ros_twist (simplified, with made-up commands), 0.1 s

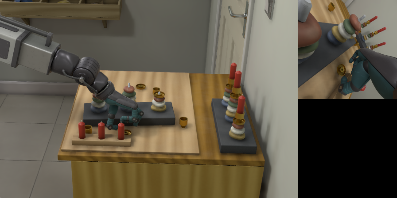R 677 -157 834, 6 -27 -96, 97 23 -1, 28, tips 16 15 107, 16 80 107, 6 36 87, -8 32 78, -18 32 70. Base. Camera 572 -1483 1667, 12 87 -48, 99 -12 3

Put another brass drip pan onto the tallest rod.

twist: {linear: {x: 0.006, y: 0.000, z: -0.079}, angular: {x: 0.00, y: 0.00, z: 0.00}}
gripper: {position: 0.026}
thumb: {thumb_x: 0.001, thumb_y: 0.022, thumb_z: -0.009}
index: {index_x: 0.000, index_y: -0.004, index_z: -0.013}
middle: {middle_x: 0.000, middle_y: 0.000, middle_z: 0.000}
ring: {ring_x: 0.000, ring_y: 0.000, ring_z: 0.000}
little: {little_x: 0.000, little_y: 0.000, little_z: 0.000}
cmd_vel: {linear: {x: 0.000, y: 0.000}, angular: {z: 0.00}}
